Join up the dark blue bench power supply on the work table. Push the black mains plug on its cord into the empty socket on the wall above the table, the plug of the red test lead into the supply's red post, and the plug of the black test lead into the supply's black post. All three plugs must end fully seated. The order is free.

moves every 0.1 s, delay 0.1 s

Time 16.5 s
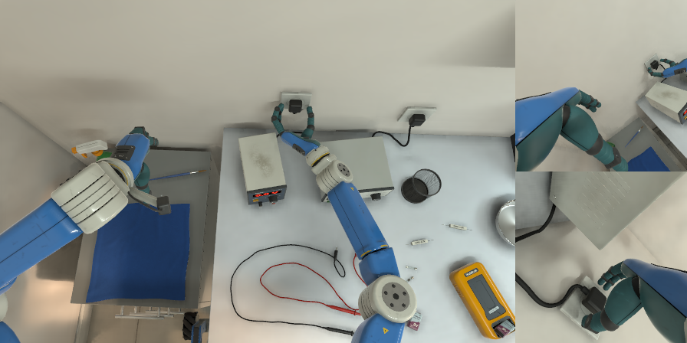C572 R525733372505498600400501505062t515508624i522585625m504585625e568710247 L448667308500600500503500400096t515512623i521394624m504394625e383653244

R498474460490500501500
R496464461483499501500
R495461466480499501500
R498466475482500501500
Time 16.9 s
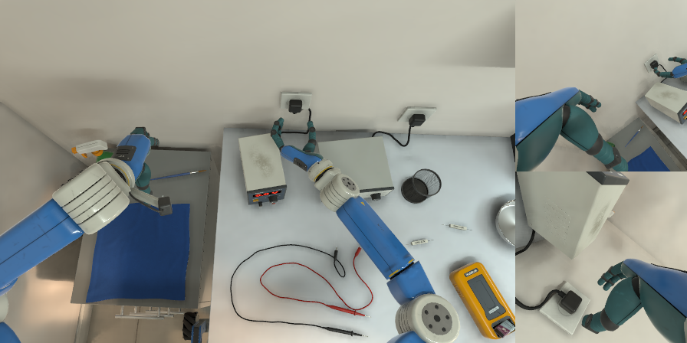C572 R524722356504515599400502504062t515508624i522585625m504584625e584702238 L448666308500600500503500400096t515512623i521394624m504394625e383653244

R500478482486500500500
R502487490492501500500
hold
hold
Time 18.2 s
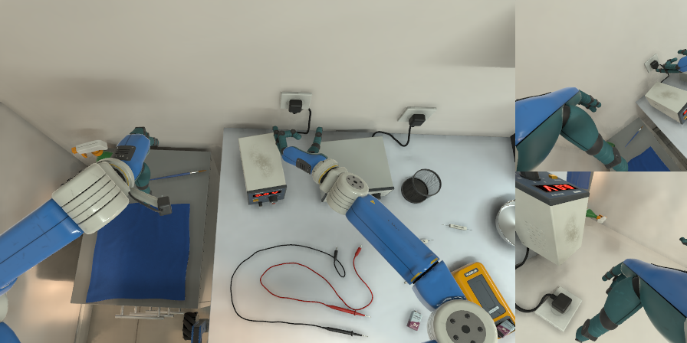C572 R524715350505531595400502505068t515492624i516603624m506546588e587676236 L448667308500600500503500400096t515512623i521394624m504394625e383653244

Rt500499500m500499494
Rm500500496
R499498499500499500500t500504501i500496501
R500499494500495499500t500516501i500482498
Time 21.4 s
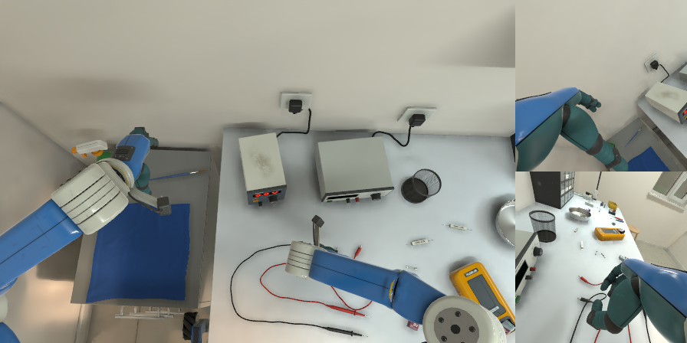C572 R550753276503593537590513459012t518528606i518566608m506543574e577653238 L448667308500600500503500400096t515512623i521394624m504394625e383654244

R507537483515490486500e490545523
R504536489509494492500
R501528495
R500516499501500499500
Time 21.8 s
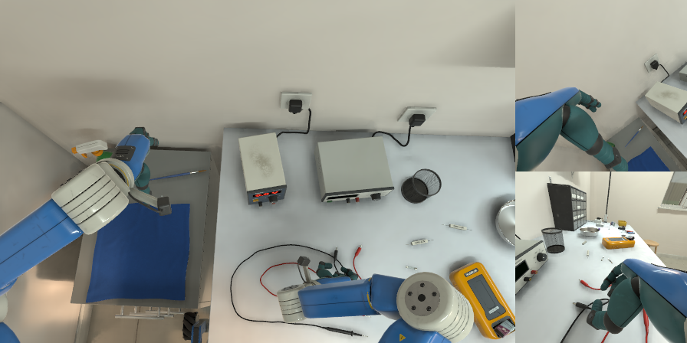C572 R553767270515581556597500474012t518528606i518566608m506543574e574670246 L448667308500600500503500400096t515512623i521394624m504394625e383654244

hold
R500500499
hold
hold
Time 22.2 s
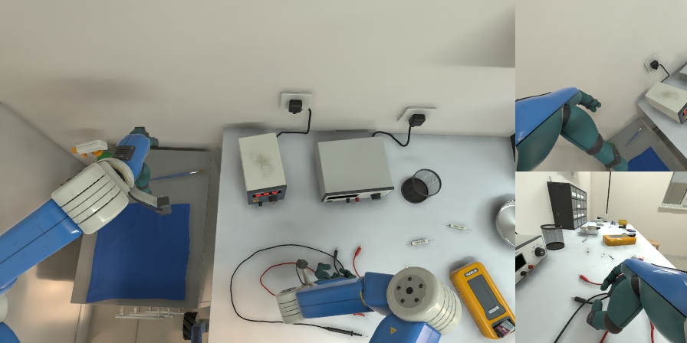C572 R553772270515581557597500474012t518528606i518566608m506543574e573674248 L448667308500600500503500400096t515512623i521394624m504394625e383653244

hold
R502505507t500502499i500498499 Lt500492501i500507501m500508500
R504512515t501507498i501493497m500500498 Lt500489501i500512501m500512500
R505515518t500504499i500496499m500500499 Lt500487501i500514501m500512500
R505515518t500508497i501492497m500500498 Lt500488500i500511500m500512500
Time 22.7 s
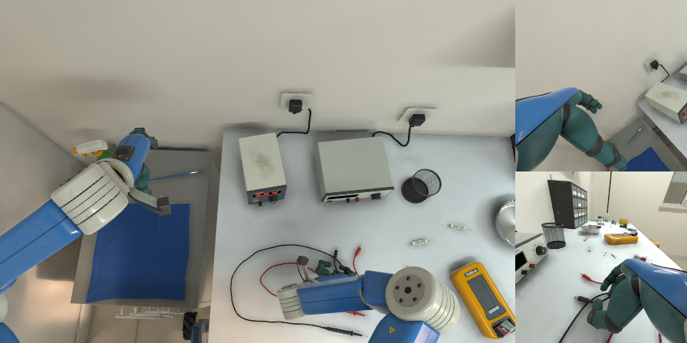C572 R554775273515581557597500474008t518530606i518563607m506543573e572675248 L448667308500600500503500400088t515505624i521402626m504401625e383653244

R504513513t500499500i500499500m500500501 Lt500488500i500511500m500512500
R502510507t500497502i500503502m500500502 Lt500488500i500510500m500512500
R501507503 Lt500488500i500511500m500512500
R500506503i499503501 Lt500489500i500512500m500512500
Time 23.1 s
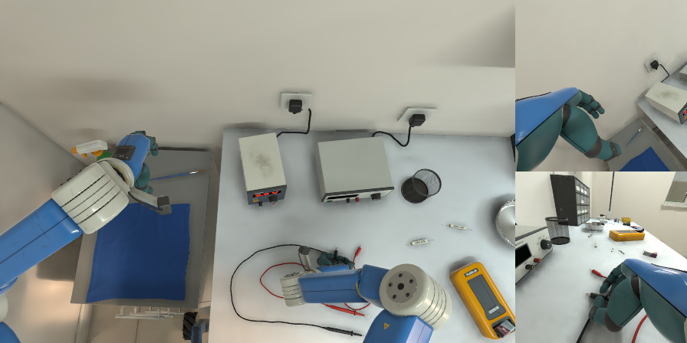C572 R556781279515581557597500474004t518533605i518560606m506543573e571679250 L448667308500600500503500400059t515490624i521417626m504416625e383653244

Lt500491500i500512500m500512500
R500501500 Lt500491500i500513500m500512500
Rt499498501 Lt500490500i500513500m500512500
Lt500490500i500507500m500507500
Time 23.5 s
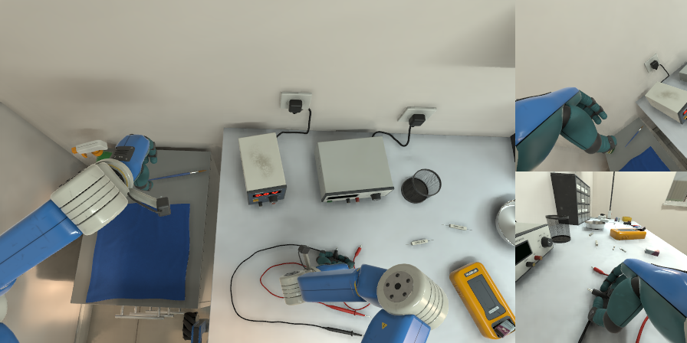C572 R556783280515581557597500474006t518532606i518563607m506543574e570681250 L448666308500600500503500400031t515478625i521432626m504431626e383653244

Rt499497501 Lt500490500i500506500m500506500
Rt499497502 Lt500495498i500506498m500503499
L501498499t502481493i499515494m500509497
Lt500494498i500504498m500502499
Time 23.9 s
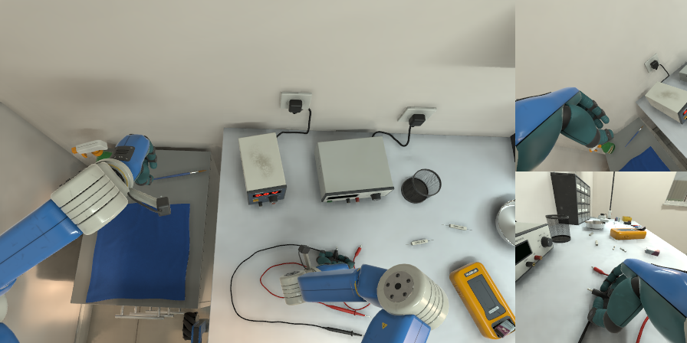C572 R556783280515581557597500474007t518531605i518563607m506543574e570681250 L448667308500600500503500400011t515467624i521442626m504440625e383653244

Rt498497502 Lt501485495i500508497m500505498
Lt502485494i500509496m500504498
Rt498496503 Lt501493498i499504499m500502500
Lt500509503i500494502m500495502
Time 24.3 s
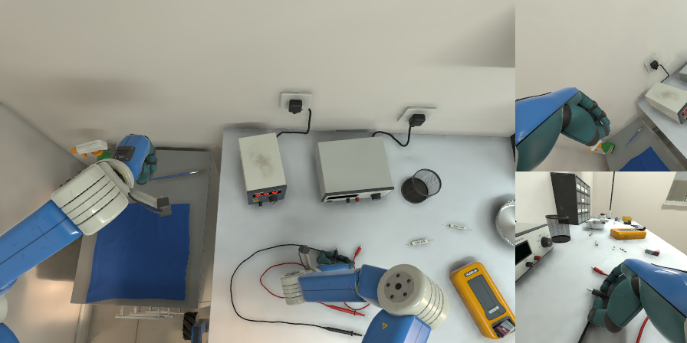C572 R556782280515581557597500474007t518531605i518563607m506543574e571681250 L448666308500600500503500400000t515456621i521448623m504447623e383653244

Rt499502501i500495500 Li500494502
Rt500503501 Lm500496502
Ri501495500
Rt500503500i501495500 Lt500501501
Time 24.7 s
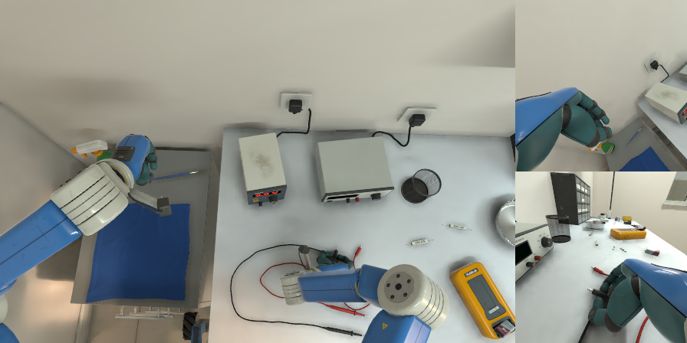C572 R556782280515581557597500474005t518532606i518561608m506543574e570680250 L448666307500600500503500400006t515463623i521443625m504442625e383653244

Ri501495500
Rt500498500i499500500
R502500499t499501499i500498498m500500499
Rt500503499i501496498m500500497
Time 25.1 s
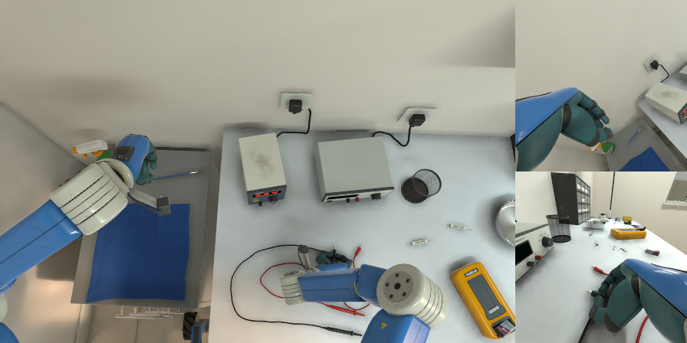C572 R556782280515581557597500475001t518534606i519556608m506543574e570681250 L448666308500600500503500400008t515465624i521442625m504442626e383653244

hold
Rm500500497
Rt499503499m500500497
Rm500500497
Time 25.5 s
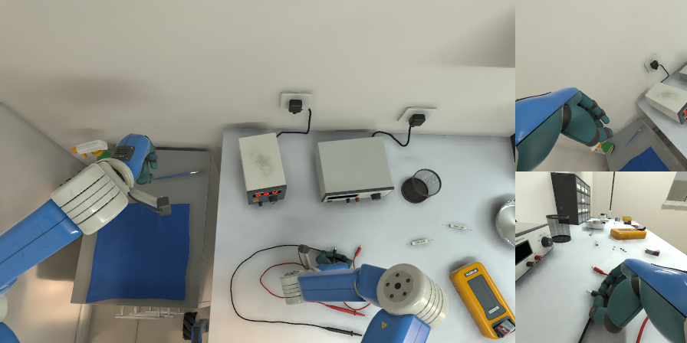C572 R556783280515581557597500474000t519535606i519555608m507543571e570681250 L448666308500600500503500400008t515465624i521442625m504442626e383653244

Ri500496498m500500497
R501497499t500510496i501490495m500500497 L504503501500503500500
R501493499t502519489i504483488m500501498 L512510506501508499500
R501487499t504527482i506477481m500501498 L521520512502513499500
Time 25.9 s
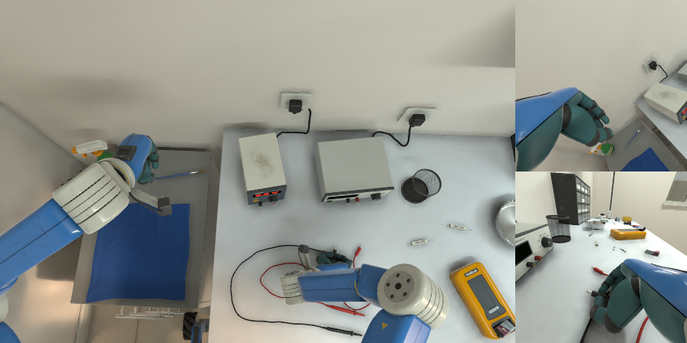C572 R556782280515581557597500474000t518535606i519554607m507544567e571680250 L449668308500600500499500400008t515465624i521442625m504442626e383654245

R499482499i506477481m500501498 L529529516503519498500
R493481501500499501500t504526481m500500497 L534535519503523498500
R483484504501497502500i506476480m500500498 L536537521504525498500
R471490509502493503500e486493508 L537538522504525497500
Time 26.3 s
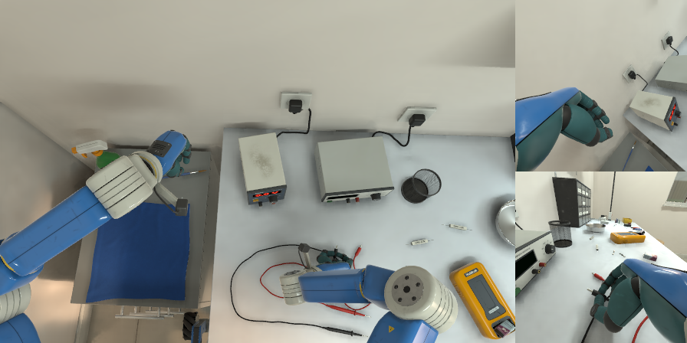C572 R555776280514581557597501475000t518537606i519555608m507545565e572676249 L460678315502600502475503403008t515465624i521442625m504442626e387662249

R460496513502490504500 L536538522504525497500
R453500515502489506500 L536538522504525497500
R450502515502489506500 L537538522504526497500
R451501515502489506500 L538539522504526497500
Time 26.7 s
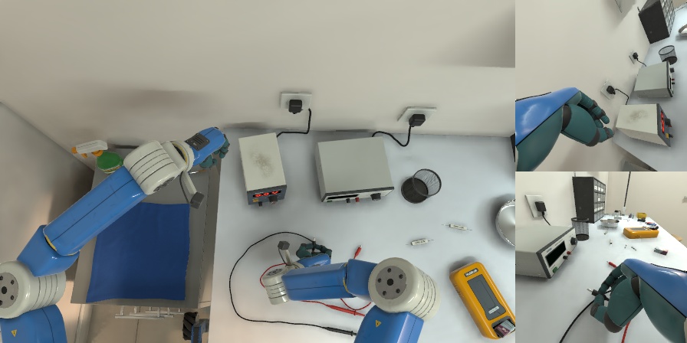C572 R537775286500580560599508489000t518537606i519555608m507545564e565675252 L478697326508600506439509422008t515465624i521442625m504442626e395674255

R451501516502488506500 L538539522504526497500
R452501516503488507500 L535540520504523497500
R451501516503488507500e478506508 L531544518504520498500
R457503519502490506500e478507507 L523548513503515499500
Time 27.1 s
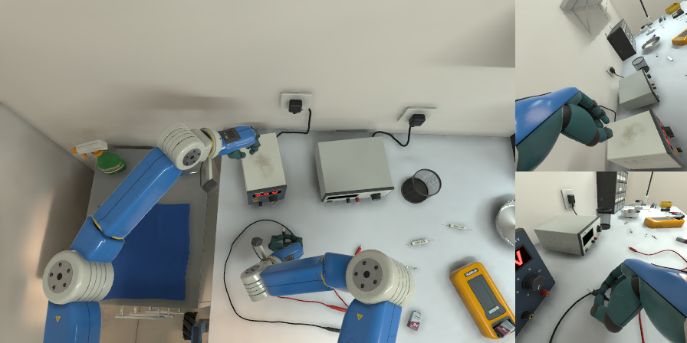C572 R515776293482577561598517506000t518537606i519555608m507545564e556678257 L494714336514599507416515449008t515465624i521442625m504442626e413686259

R466505526501492504500e480508506 L514551507502509499500e533519496
R477506528501495502500e484508504 L507549502e519519496
R488505524 L502540500
R495503515 L500530499
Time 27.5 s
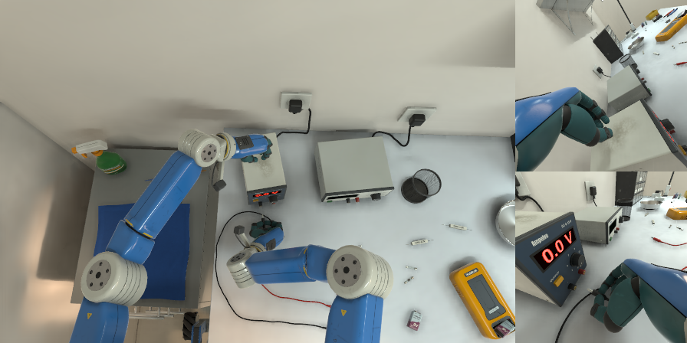C572 R502778304473575560596522516000t518537606i519555608m507545563e547681259 L500736339516599507410517459008t515465624i521442625m504442626e427694258

R499500506 L499519498
L500513497
R500498499 L499510498
L499511498
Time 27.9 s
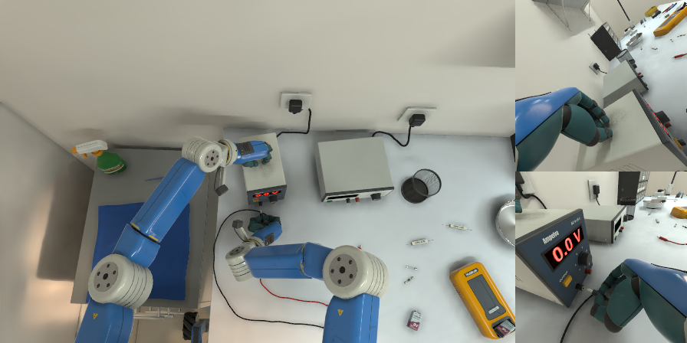C572 R502779307473575561596522516000t518537606i519555608m507545563e546682260 L500743339516598508411518459007t515464624i521442625m504442626e429698257

R500500501500500501500 L500511499
Lt500504501
hold
Lt500506502
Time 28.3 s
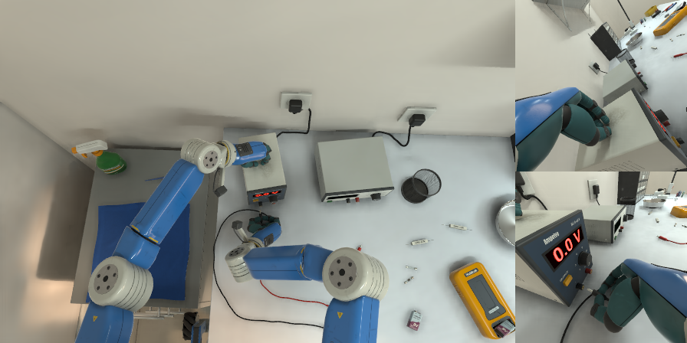C572 R501779307472574561596522516000t518537606i519555608m507545563e546682260 L499743339516598508411518459005t515462623i521442625m504442626e430698257

hold
Lt500507502
R502502502
R503503503 Lt500507502
Lt500508502
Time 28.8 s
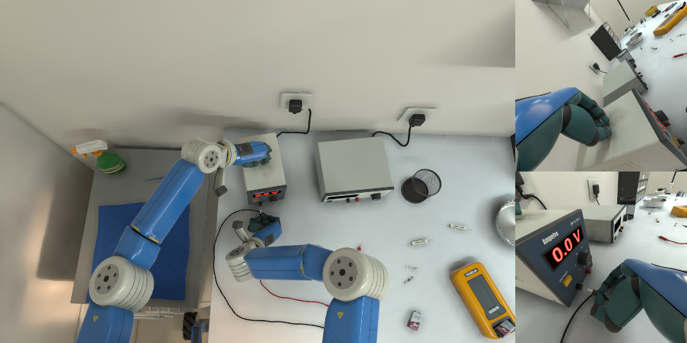C572 R502779307472574561596522516000t518537606i519555608m507545563e546683260 L500743339516598508411518459006t515462624i521442625m504442626e430698257

hold
Lt501509502
hold
R501499501498500499500 Lt501509503
R501499502494499499500
R501498504490498499500 Lt501509503
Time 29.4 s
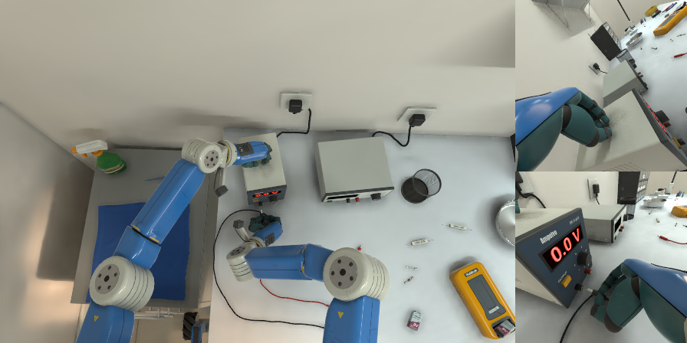C572 R502779307473575560596522516000t518537606i519555608m507545563e546683260 L500743339516598508411518459007t515463624i521442625m504442626e430698257

R501498504488497498500 Lt501510502
R500498504487497498500
R500498504487497498500 Lt501510502
R500498504488497498500 Lt501510502
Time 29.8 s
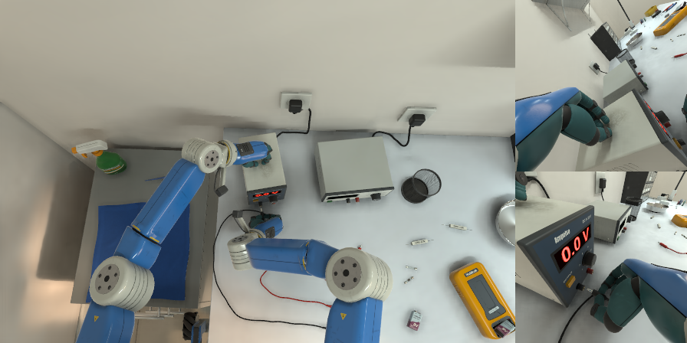C572 R502779308473584546596522516000t518537606i519555608m507545563e547679259 L500743339516598508411518459007t515464624i521442625m504442626e430698257

R500499505491498499500
R500500506495499499500 Lt501511502
R500500506
R500500506499500500500
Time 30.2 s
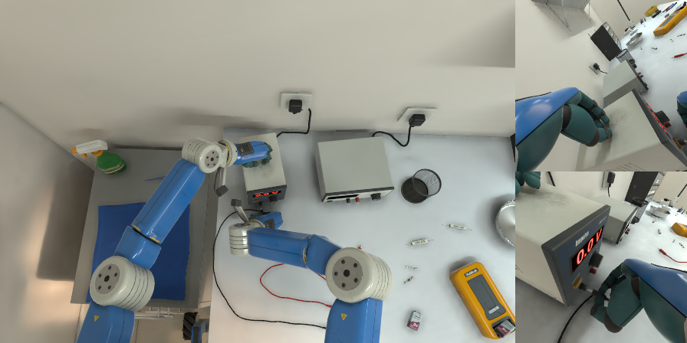C572 R502779309473590535596523516000t518537606i519555608m507545563e546678260 L500743339516598508411518459007t515464624i521442625m504442626e430698257

hold
Lt502511503
hold
hold
R498499509
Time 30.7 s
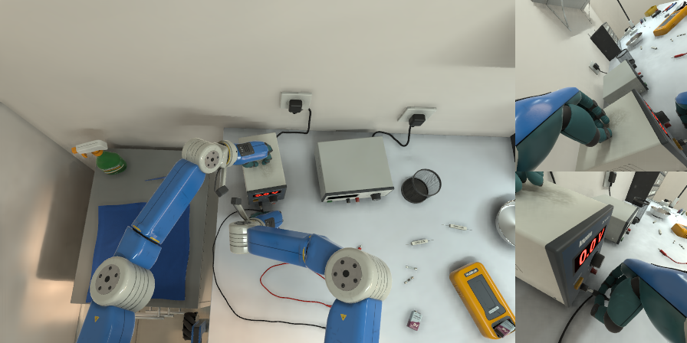C572 R502779309473591533596522516000t518537606i519555608m507545563e546679260 L500743339516598508411518459008t514464624i521442625m504442626e430698257

R497499512501501500500 Lt503512502
R496498516501502500500
R496498514
R497497513
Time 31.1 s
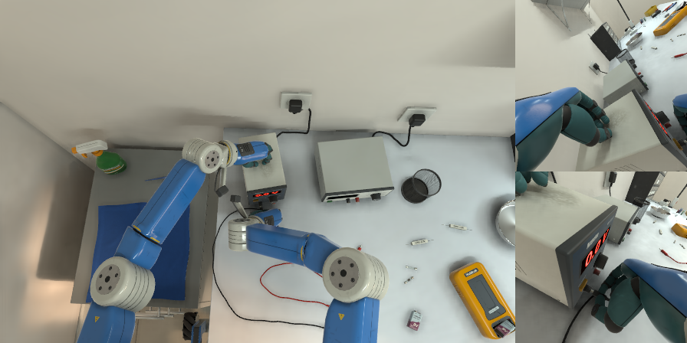C572 R502779311474591533596522514000t517538606i519555608m507545563e544680260 L500743339516598508411518459008t514465624i521442625m504442626e430698257

Lt504511503
hold
Lt505512503
R498498509t504520487i505480486m500500499 Lt505512502
R499499506t501507496i501492496m500500499
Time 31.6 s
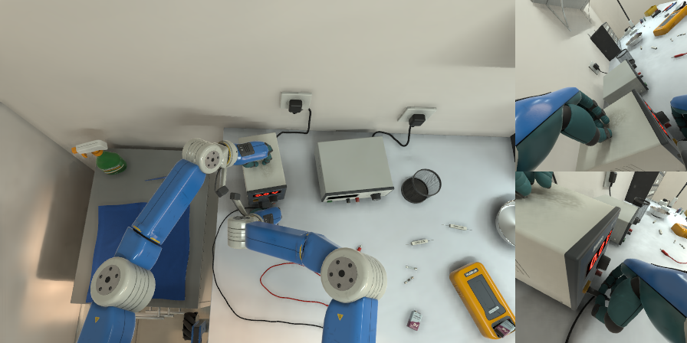C572 R501779312474591534596522514000t516538606i519555608m507545563e544680260 L500743339516598508411518459008t514464625i521442625m504442626e430698257

R500499502t500499500i500501500m500500501 Lt505512502
Rt501497500i500503500m500500501
Rt500495501i499505500
Rt501489501i499511499m500499505
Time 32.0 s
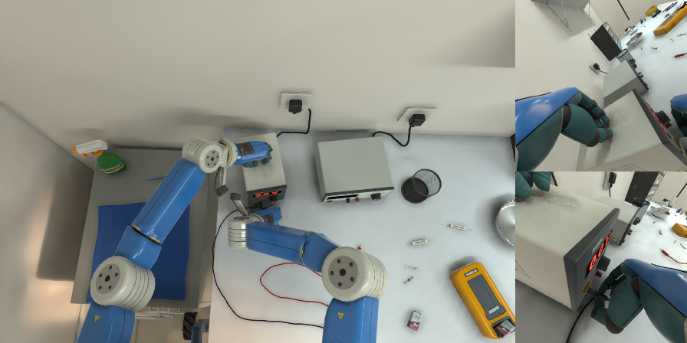C572 R501779312474590534596522514001t516535606i518558608m507545564e544679260 L500743339516598508411518459008t516465624i521442625m504442626e430698257

R500500500501500500500t501492501i499510499m500499507
R501497497505501501500t501496500i500505500m500499507
R502493493511502502500m500500505
R506489488517504502500t500501499i500499500m500500504
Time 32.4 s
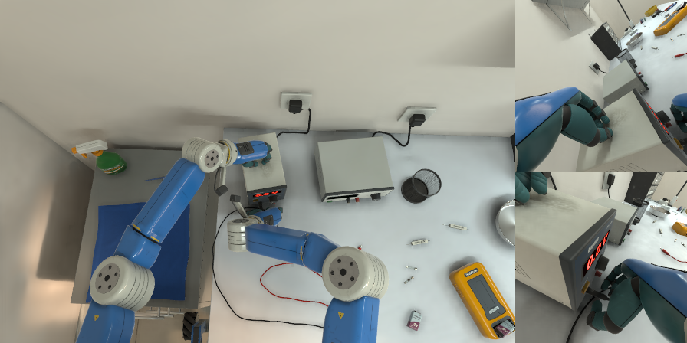C572 R501778312474588539596522515013t517527607i518567608m507543571e545679260 L500743339516598508411518459008t516465624i521442625m504442626e430698257

R511487483520507502500
R524486478515511500500e510493497
R537487474507513497500e515490495 Lt503513503
R544489473501515495500e520489493
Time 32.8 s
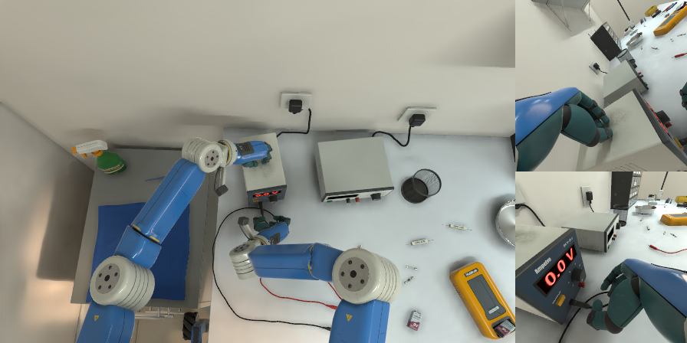C572 R509772305479576561598520508012t517528606i517566608m507543574e549676259 L500743339516598508411518459008t516465624i521442625m504442626e430698257

R545491473499515495500e521492492
R545492474499515495500e522492491
R546494474498516495500e523494490
R547498475498516495500e522497490 Lt503513502
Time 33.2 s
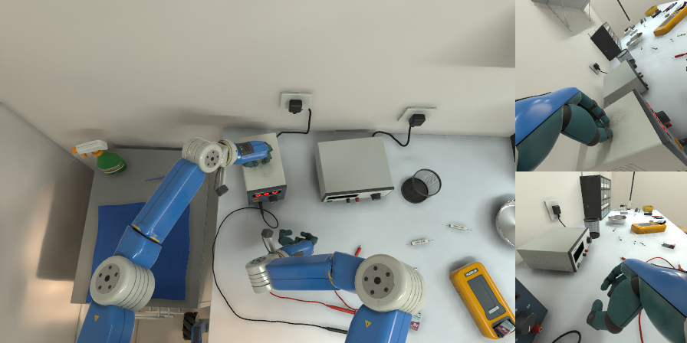C572 R526768294495577564598515490012t517528606i517566608m507543574e558672255 L500743339516598508411518459008t515465625i521442625m504442626e430698257

R547501476498516495500e521500490
R546505477498516495500e518502491
R546507477498516495500
R545508478498516495500 Lt503512503
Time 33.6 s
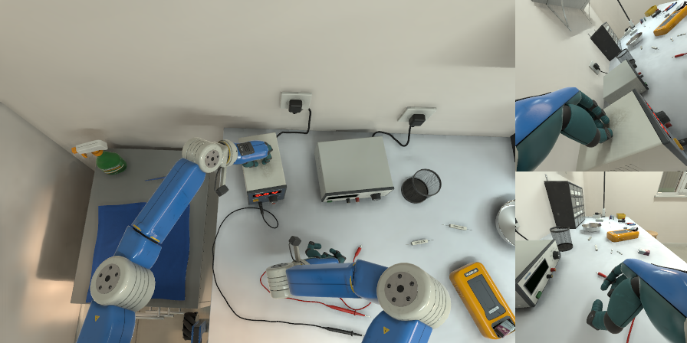C572 R549769282517578560593507465012t517528606i517566608m507543574e567671251 L500743339516598508411518459009t515465624i521442625m504442626e430698257

R542508480498515495500
R533506485499511496500
R523504490499508498500
R511502496500504499500
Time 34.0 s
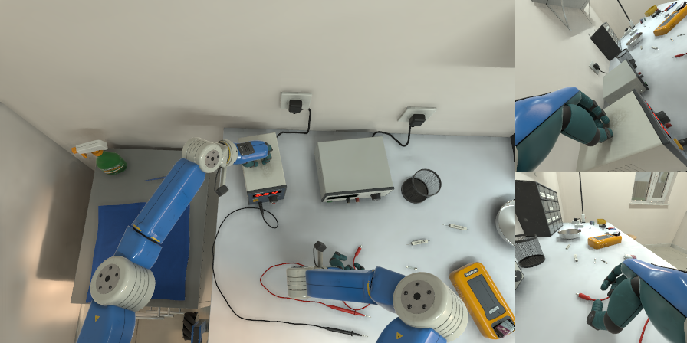C572 R566772274533578554585501448012t517528606i517566608m507543574e575674246 L500743339516598508411518459008t515465625i521442625m504442626e430698257

R503501499
hold
Lt502511502
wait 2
R499499501
R498499501
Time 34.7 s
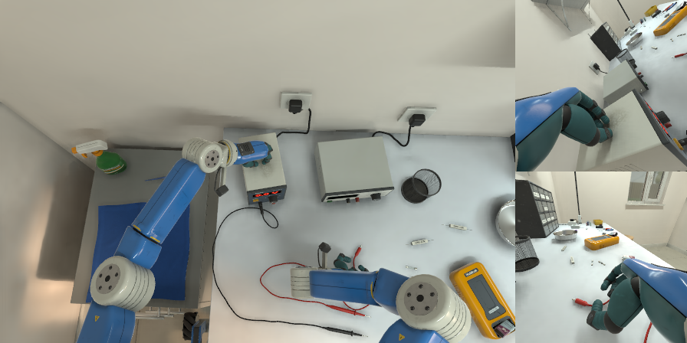C572 R568772273534577554584500446012t517528606i517566608m507543574e576674245 L500743339516598508411518459008t515465624i521442625m504442626e430698257

Lt503511502
hold
hold
R504506508
R509513514
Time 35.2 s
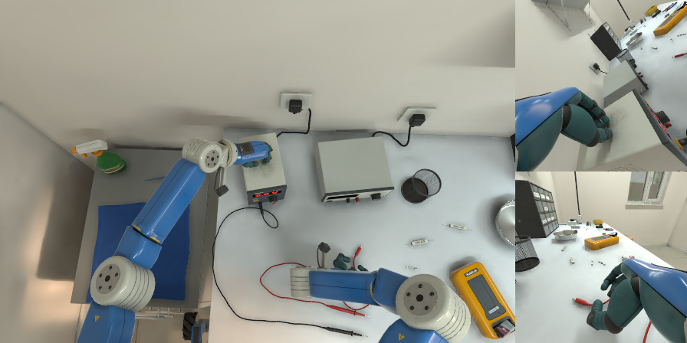C572 R567772273534577554584500446012t517528606i517566608m507543574e576674246 L500743339516598508411518459008t515465624i521442625m504442626e430698257

R511517518e499515502
R511517518e505518498
R508514513500500500500
R506511507
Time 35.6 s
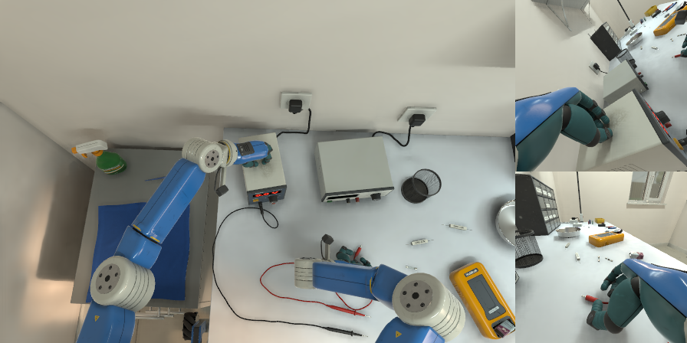C572 R571778280534577553584500446012t517528606i517566608m507543574e576679246 L500743339516598508411518459008t515465624i521442625m504442626e430698257

R503508505
R501507504
R500505503
Lt503510502
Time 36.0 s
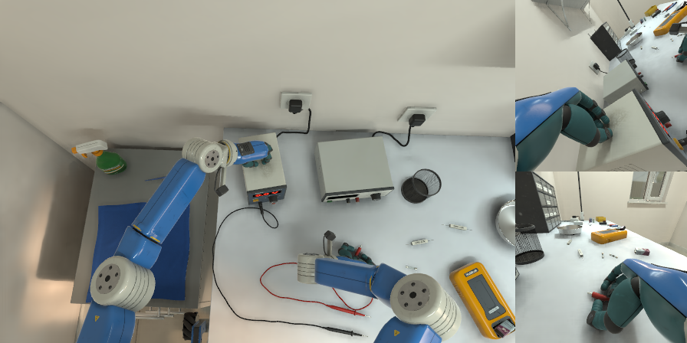C572 R573782282535577553584500446012t517528606i517566608m507543574e576683246 L500743339516598508411518459008t515465624i521442625m504442626e430698257

Rm499500500
hold
hold
Rt500504500i500495500
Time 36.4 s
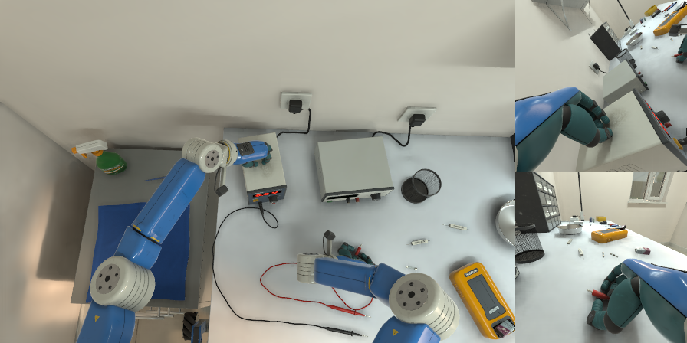C572 R573783282535577554584500446012t517528606i518566608m506543574e576683246 L500743339516598508411518459008t515465624i521442625m504442626e430698257

hold
Rt500504500i500495500
Ri500495500
Rt500502500
